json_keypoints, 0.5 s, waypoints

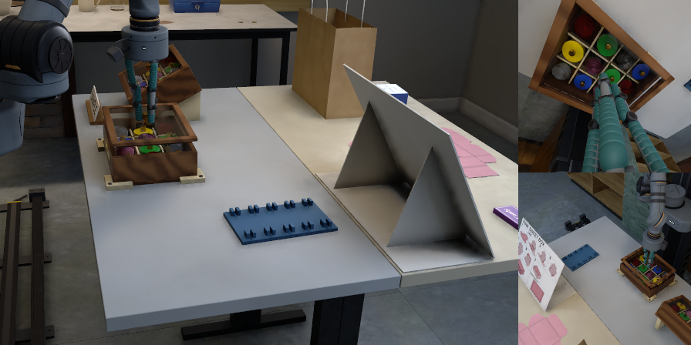R 414 199 919, 0 0 -100, 98 -19 0, 21. Base. Camera 231 -1197 1435, 28 86 -42, 96 -29 5
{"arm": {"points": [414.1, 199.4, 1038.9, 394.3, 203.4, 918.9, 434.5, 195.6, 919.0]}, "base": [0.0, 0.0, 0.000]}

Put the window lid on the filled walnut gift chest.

{"arm": {"points": [411.9, 201.8, 1030.2, 406.2, 201.1, 909.9, 425.8, 197.2, 910.7]}}
